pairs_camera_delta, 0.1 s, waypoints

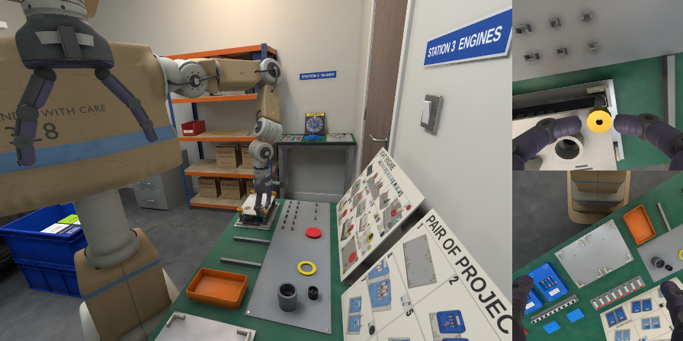R -223 -40 325, 6 94 34, 75 -27 60, 126, tips 0 -74 146, 0 74 147. L 30 153 864, 6 94 35, -40 34 -85, 28, tips 0 23 130, 0 -22 131. Base. Camera 1287, -7 -94 -34

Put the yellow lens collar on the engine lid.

R: position x=+0 y=+0 z=+0 rotation rx=+0.0 ry=+0.0 rz=-0.1 | L: position x=+1 y=-1 z=-3 grip=+5 thumb thumb_x=+0 thumb_y=+5 thumb_z=+1 index index_x=+0 index_y=-6 index_z=+1 | base forward=+0 left=+0 turn_left=+0.0
